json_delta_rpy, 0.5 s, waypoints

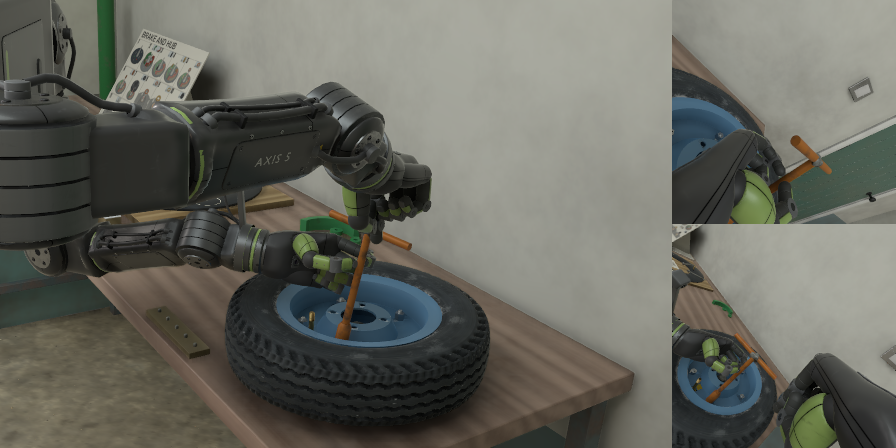R 509 -131 279, 15 27 -95, 47 83 31, 0, tips 21 44 81, 17 47 124, 6 44 75, -10 40 66, -22 39 60. L 512 -10 187, 66 -75 1, -75 -65 16, 1, tips 18 -37 105, 18 -60 107, 6 -45 63, -10 -43 56, -22 -42 51. Base. Camera 381 -992 607, 9 93 -34, 100 -7 7

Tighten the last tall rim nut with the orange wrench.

{"right": {"position": {"x": 0.0, "y": 0.1, "z": -0.3}, "thumb": {"thumb_x": 0.5, "thumb_y": -0.2, "thumb_z": 0.1}, "index": {"index_x": -0.2, "index_y": 0.4, "index_z": 0.6}, "middle": {"middle_x": 0.0, "middle_y": -0.4, "middle_z": 0.3}, "ring": {"ring_x": 0.5, "ring_y": 0.2, "ring_z": 0.1}, "little": {"little_x": 0.1, "little_y": 0.1, "little_z": -0.2}}, "left": {"position": {"x": -9.9, "y": -3.2, "z": 0.8}, "rotation": {"roll": 1.8, "pitch": -5.6, "yaw": -0.1}, "grip": 0.00, "thumb": {"thumb_x": 0.0, "thumb_y": -4.3, "thumb_z": -1.9}, "index": {"index_x": 0.8, "index_y": 4.1, "index_z": -2.2}, "middle": {"middle_x": 0.0, "middle_y": 0.7, "middle_z": 0.5}, "ring": {"ring_x": -0.4, "ring_y": 0.4, "ring_z": 0.0}, "little": {"little_x": 0.5, "little_y": 0.2, "little_z": 0.3}}, "base": {"forward": -0.1, "left": 0.1, "turn_left": 0.0}}
